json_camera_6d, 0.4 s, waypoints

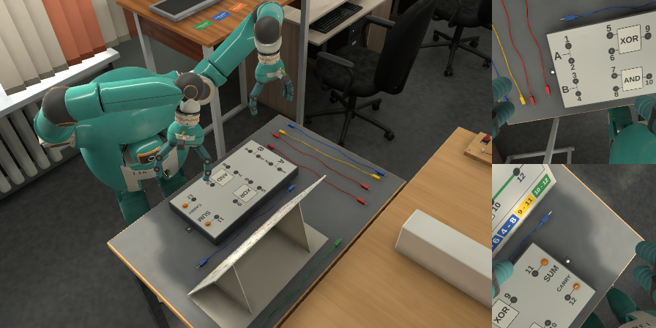R -166 24 1110, -14 88 46, -99 -11 -8, 104, tips 0 -62 146, 12 59 147, -12 59 147. L 76 -186 1274, 8 71 70, -84 42 -33, 104, tips 0 62 146, 12 -60 147, -12 -60 147. Base. Camera 1109, -5 -70 -71
{"right": {"position": [-0.166, 0.024, 1.110], "rotation": [0.020, 0.467, -0.884, -0.990, -0.114, -0.083], "gripper": 0.104, "thumb": [0.000, -0.062, 0.146], "index": [0.012, 0.059, 0.147], "middle": [-0.012, 0.059, 0.147]}, "left": {"position": [0.076, -0.186, 1.274], "rotation": [0.530, 0.564, -0.634, -0.844, 0.423, -0.329], "gripper": 0.104, "thumb": [0.000, 0.062, 0.146], "index": [0.012, -0.060, 0.147], "middle": [-0.012, -0.060, 0.147]}, "base": [0.000, 0.000, 0.000]}

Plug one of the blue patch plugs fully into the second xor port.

{"right": {"position": [-0.160, 0.052, 1.131], "rotation": [0.028, 0.399, -0.916, -0.984, -0.149, -0.095], "gripper": 0.078, "thumb": [0.000, -0.051, 0.146], "index": [0.012, 0.041, 0.147], "middle": [-0.012, 0.041, 0.147]}, "left": {"position": [0.077, -0.185, 1.282], "rotation": [0.600, 0.502, -0.623, -0.791, 0.486, -0.370], "gripper": 0.078, "thumb": [0.000, 0.051, 0.146], "index": [0.012, -0.042, 0.147], "middle": [-0.012, -0.042, 0.147]}, "base": [0.000, 0.000, 0.000]}
